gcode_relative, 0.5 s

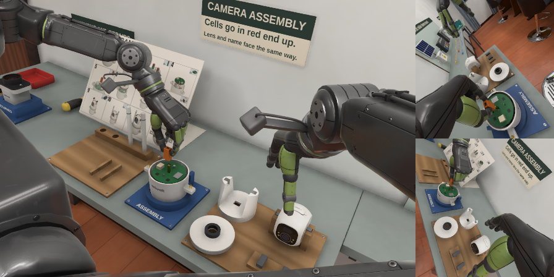R 438 -161 239, 0 -1 -100, 68 74 -1, 96, tips 15 -12 123, 21 106 124, 4 106 125, -13 107 122, -28 104 102. L 436 140 144, 0 0 -100, -24 97 0, 3, tips 15 -35 124, 16 -61 125, 7 -44 63, -10 -42 56, -22 -41 51. Base. Camera 26 -361 608, 61 56 -55, 71 -70 7

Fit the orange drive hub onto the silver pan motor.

T1 G91 G1 X-0.1 Y0.4 Z0.1
T2 G91 G1 X0.8 Y-4.9 Z-8.1 A0.0 B0.0 C0.0 S0.0
